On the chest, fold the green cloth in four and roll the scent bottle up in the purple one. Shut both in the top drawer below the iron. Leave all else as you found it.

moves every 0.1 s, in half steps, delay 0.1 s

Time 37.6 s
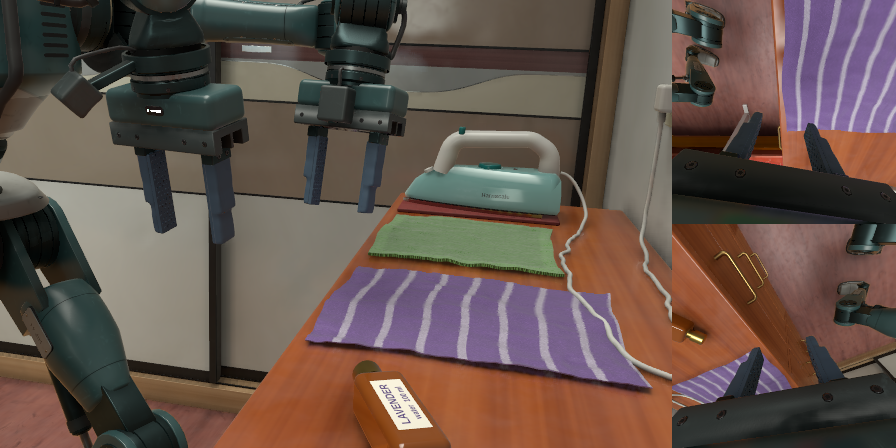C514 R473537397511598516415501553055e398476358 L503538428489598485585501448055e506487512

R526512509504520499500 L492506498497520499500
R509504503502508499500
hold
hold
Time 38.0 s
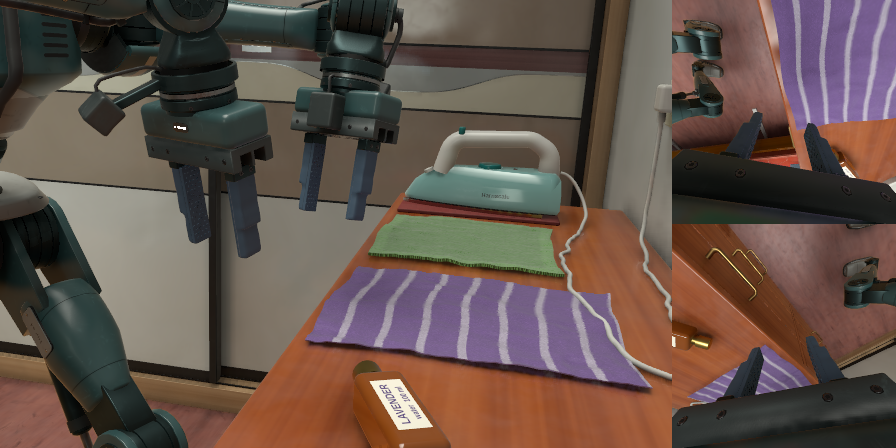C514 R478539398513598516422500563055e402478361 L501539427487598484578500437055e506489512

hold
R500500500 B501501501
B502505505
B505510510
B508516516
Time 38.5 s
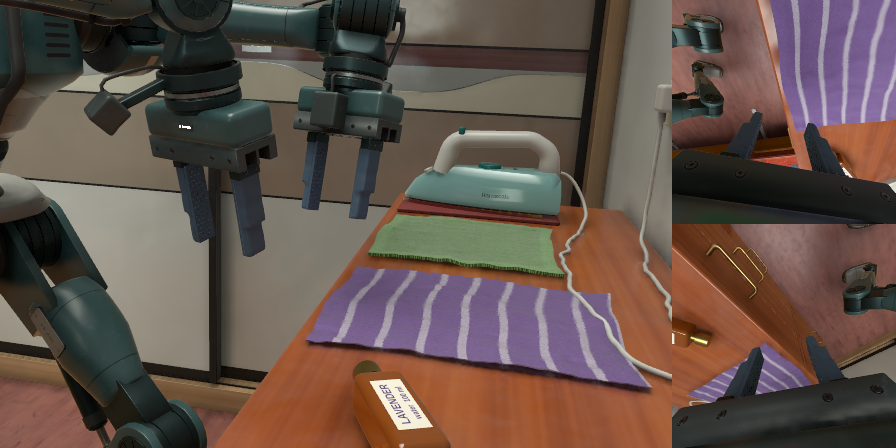C514 R480539400513598516422500562055e403478361 L503539429488598484579500438055e506489513

B510521521
B511525525
B513528529
B515532533
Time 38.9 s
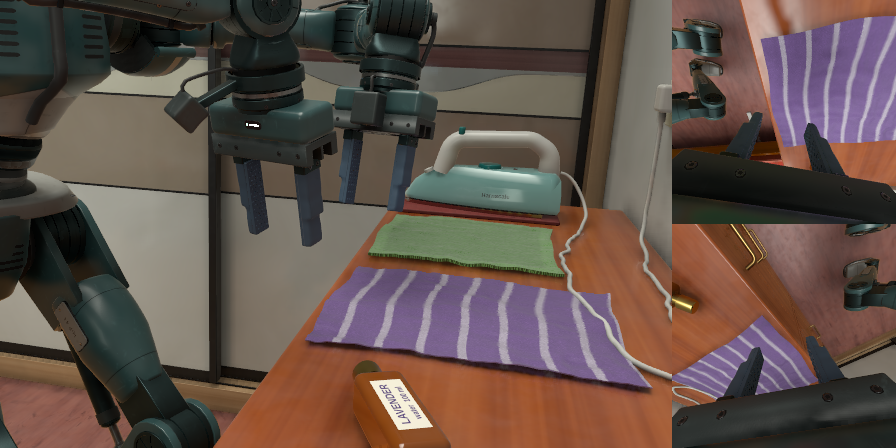C514 R493539411512598517418500557055e418478366 L515539441489598483582500443055e512489524

B516534535
B517536537
B517538538
B518539539
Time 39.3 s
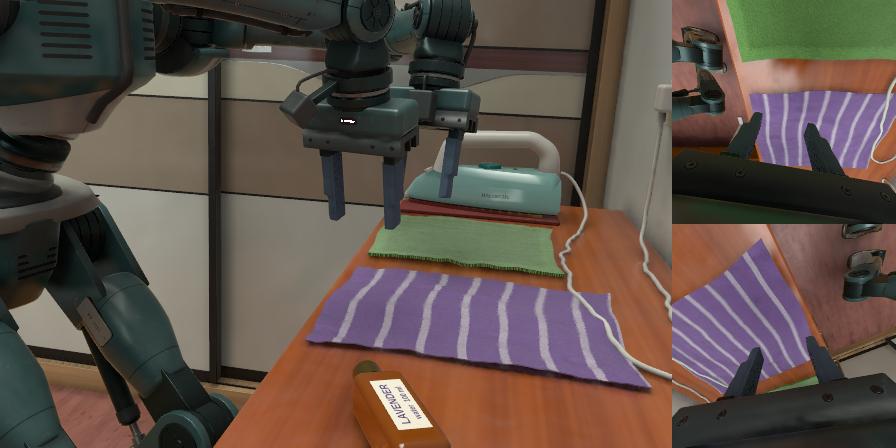C514 R514539430510598518412500548055e443478377 L532539463490598482588500452055e520489544

B518539539
B517538538
B516536537
B516534535
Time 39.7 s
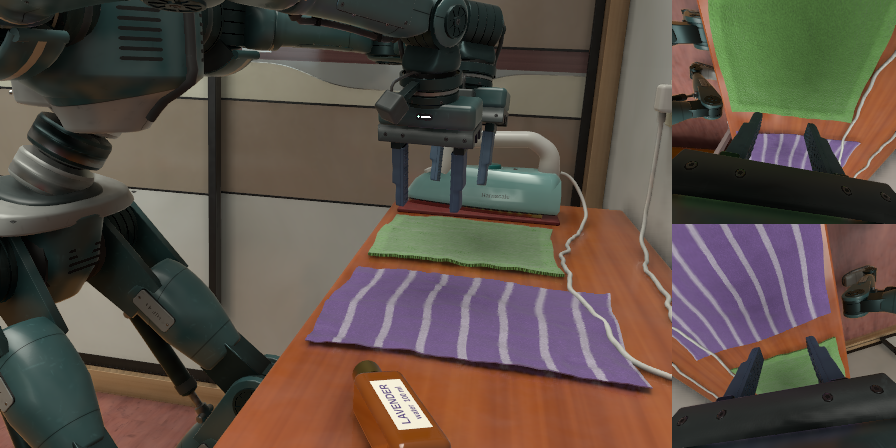C514 R534540453508598519407500538055e469478393 L548539488492598481593500463055e527489567

B515531532
B513527528
B511524524
B509519519
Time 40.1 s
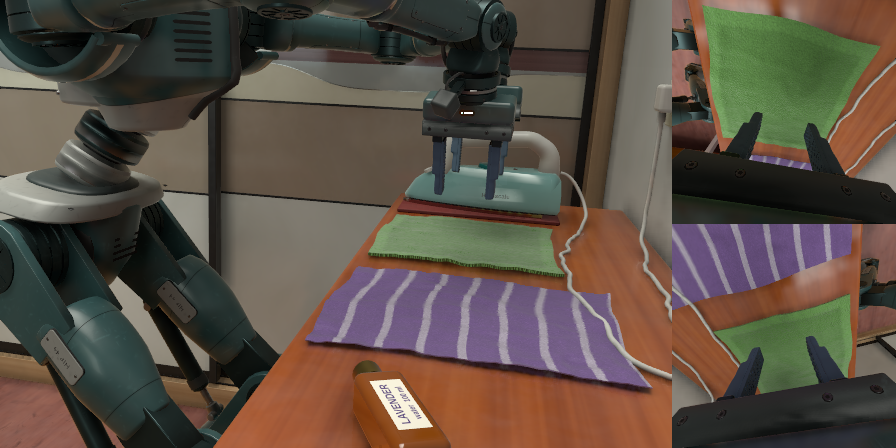C514 R548539473506598520404500529055e490478408 L559539509494598480596500471055e531489587

B507514515
B504509509
B502504504
hold
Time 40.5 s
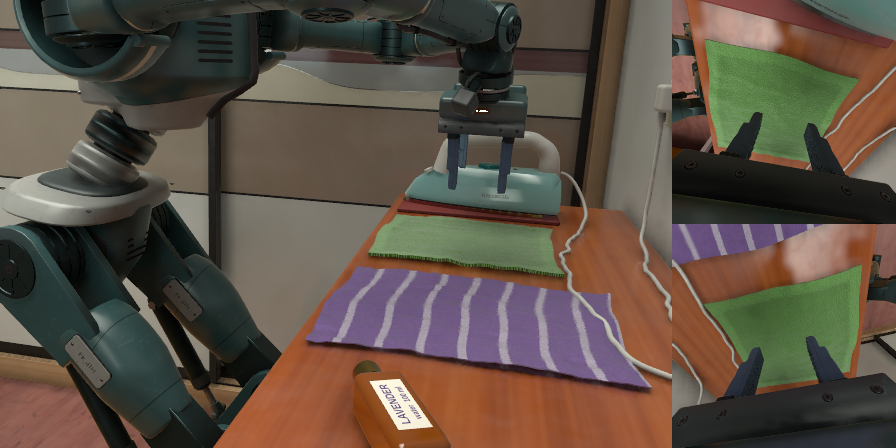C514 R553539482505598520403500526055e499478416 L563539518495598480597500475055e532489596

hold
hold
hold
R500502500 L500502500
R500512500 L500512500
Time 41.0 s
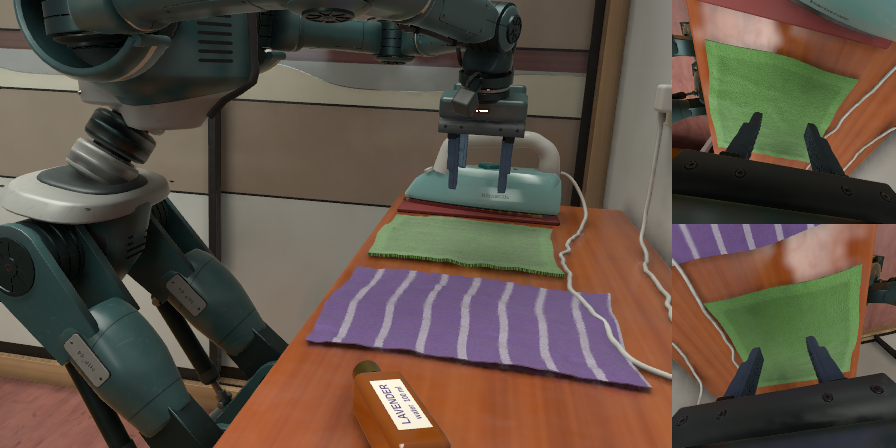C514 R553539482505598520403500526055e499478416 L563539518495598480597500475055e532489597

R498524501 L498526501
R496542501 L497544502
R494558502 L497558502
R493568500 L495568503
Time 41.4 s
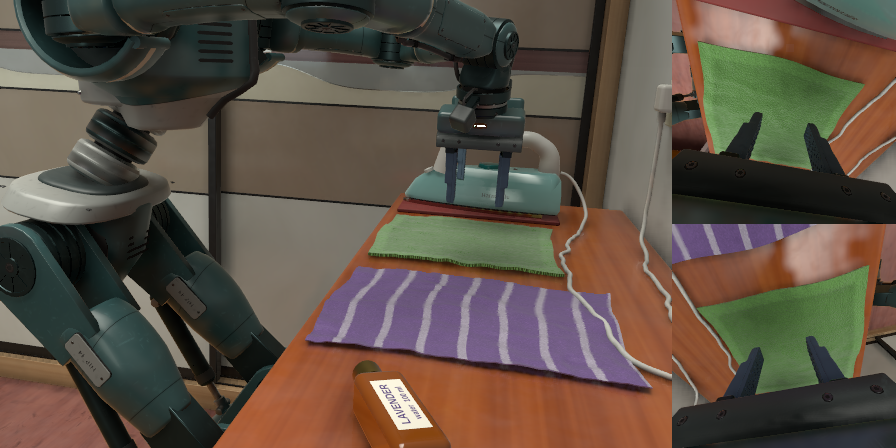C514 R553546482505598520403500526055e500480416 L562546518495598480597500475055e532491597

R493570500 L496572505500502500500
R494560499 L496562505
R496550501 L497552502
R498534501 L498536501
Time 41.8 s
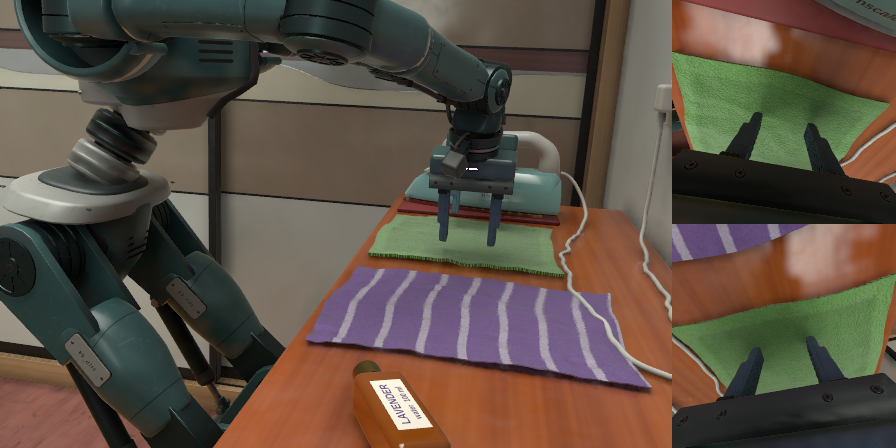C514 R551560482505598520403500526055e500487416 L561560519494598480597500474055e531497597

R498520501 L499522498
R500510500 L499512498
R501508502 L499508498
R501508502 L500508500
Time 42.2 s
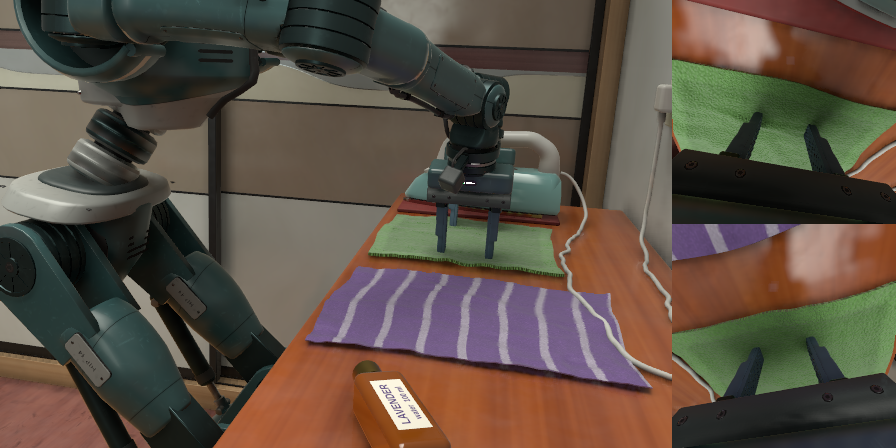C514 R551563482505598520403500526055e500490417 L561564519495598480597500474055e530500597

L501510497498500501500
L499510498
hold
R500508500
L500508500
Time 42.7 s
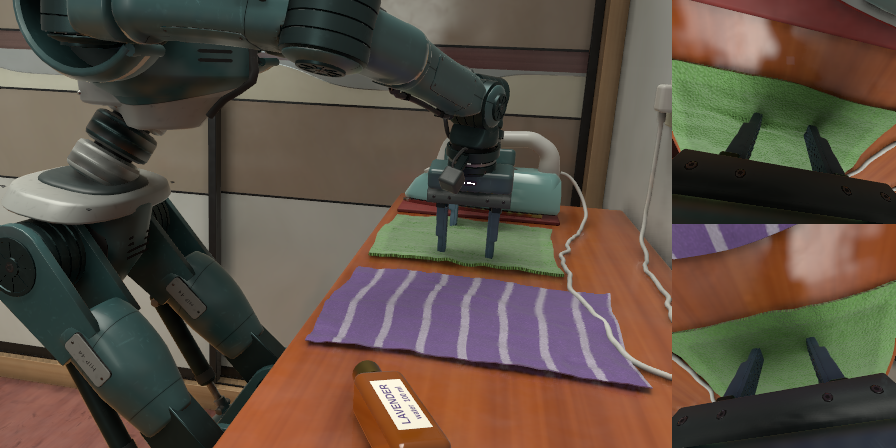C514 R551563482505598520403500526055e500490417 L561565519494598480597500474055e530500597

hold
hold
L500510500
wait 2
R499508503500500500490 L499508498500500500490
R499508503500500500490 L498508497500500500490
R501508504501500502490 L497508495500500500490
R501508504501500502490 L498508497500500500490
R499508503500500500490 L499508498500500500490
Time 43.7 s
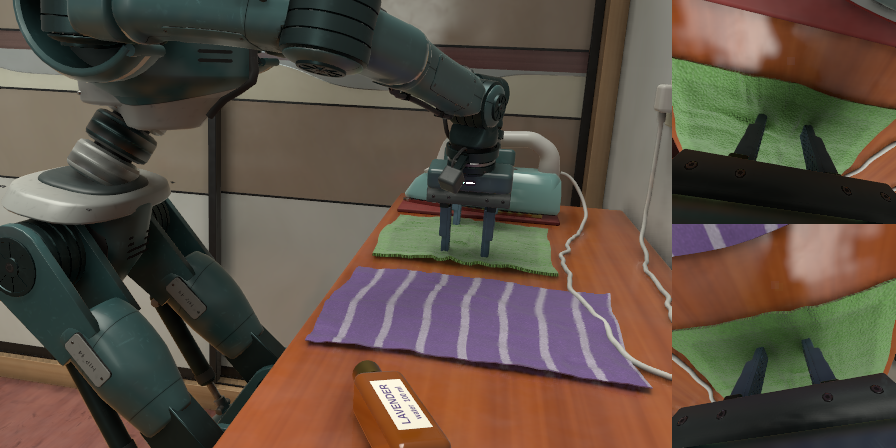C514 R551563483505598520403500526044e500490418 L561565518494598480597500474043e531500596

R498508501500500500490 L500506500500500500490
R500508500500500500490 L500508500501500502490
R502508499500500500490 L500508500501500502490
R500508500500500500490 L500506500500500500490
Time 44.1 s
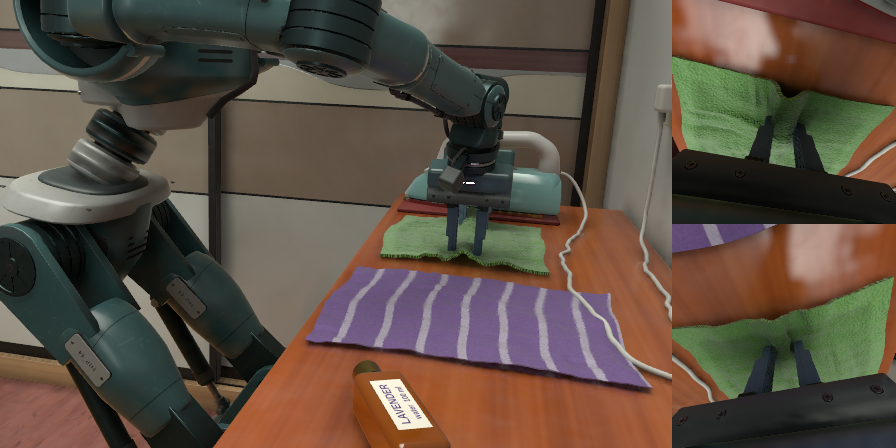C514 R551563483505598520403500526025e500490418 L561565518494598480597500474024e531500596

R499508498498500501492 L501506502500500500492
R499506498498500501492 L501506502500500500493
R501502497500500500495 L501502502
R501488497500502500495 L501486502
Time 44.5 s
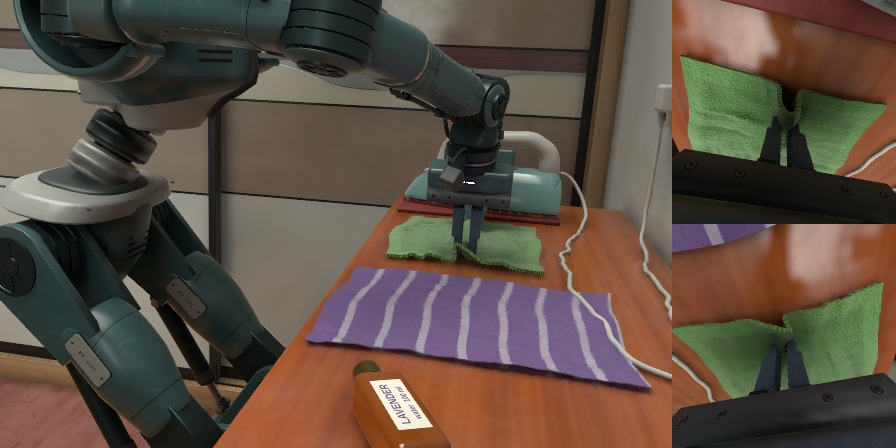C514 R551563483505598520403500525009e501490418 L561565518494598480596500474009e531500596

R502470496 L503468501
R505448497 L505448497
R508432494 L507434495
R512422492 L510422493
